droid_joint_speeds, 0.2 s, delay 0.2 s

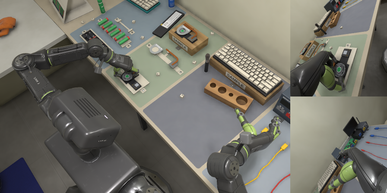R joints 47 60 -3 139 -130 93 -45, 456 -276 286, 76 60 -24, 56 -80 -24, 96, tips 15 -12 123, 21 106 124, 4 106 125, -13 107 122, -28 104 102. L joints 89 90 -92 121 100 -52 -19, 384 322 13, 1 0 -100, -71 71 0, 31, tips 16 -15 108, 15 -79 109, 6 -44 67, -10 -43 59, -22 -40 54. Torso joints 284. Base. Camera 3 -397 1067, 29 46 -84, 73 -68 -12

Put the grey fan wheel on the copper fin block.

[0.00, 0.00, 0.00, 0.00, 0.00, 0.00, 0.00, 0.00, 0.000, 0.000, 0.000, 0.000, 0.000, 0.000, 0.000, 0.000, 0.000, 0.000, 0.000, 0.000, 0.000, 0.000, 0.000, 0.07, 0.01, 0.10, 0.01, 0.07, -0.14, 0.03, 0.66, 0.000, 0.000, 0.000, 0.000, 0.000, 0.000, 0.000, 0.000, 0.000, 0.000, 0.000, 0.000, 0.005, 0.000, 0.005, 0.000, 0.000, 0.000, 0.00]
